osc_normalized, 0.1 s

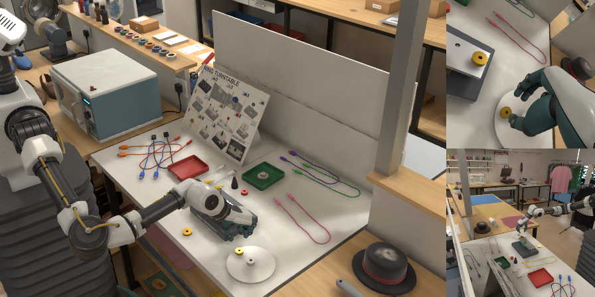R 458 -513 940, -1 0 -100, 100 -9 -1, 30, tips 15 24 124, 24 69 125, 6 70 125, -10 40 65, -21 39 59. Camera -87 -1423 1955, 41 73 -55, 86 -51 -5

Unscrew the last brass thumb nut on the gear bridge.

[0.017, 0.035, 0.076, -0.007, -0.013, -0.216, 0.37, 0.000, 0.000, 0.000, 0.000, 0.000, 0.000, 0.000, 0.000, 0.000, 0.000, 0.000, 0.000, 0.000, 0.000, 0.000]
